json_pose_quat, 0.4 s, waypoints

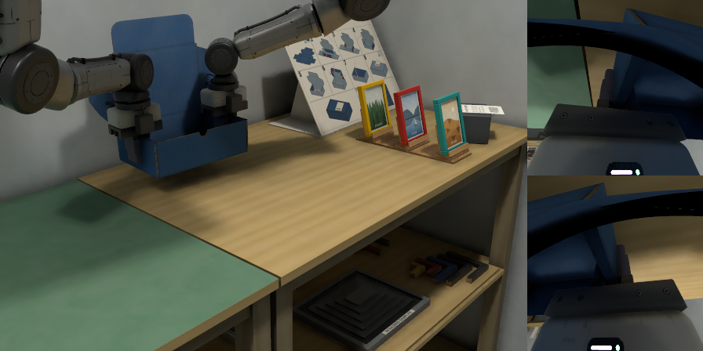R 346 -209 80, 0 0 -100, 9 -100 0, 9. L 327 15 80, 0 -1 -100, 9 -100 1, 9. Base. Camera -766 480 488, 76 -54 -37, -59 -81 -2
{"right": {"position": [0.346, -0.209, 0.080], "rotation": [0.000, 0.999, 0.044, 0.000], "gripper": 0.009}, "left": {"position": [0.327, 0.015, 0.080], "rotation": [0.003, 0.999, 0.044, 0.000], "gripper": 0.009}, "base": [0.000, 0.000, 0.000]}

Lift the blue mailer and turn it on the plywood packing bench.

{"right": {"position": [0.345, -0.208, 0.080], "rotation": [0.000, 0.999, 0.042, 0.000], "gripper": 0.007}, "left": {"position": [0.326, 0.016, 0.080], "rotation": [0.002, 0.999, 0.045, 0.000], "gripper": 0.007}, "base": [0.005, -0.029, 0.110]}
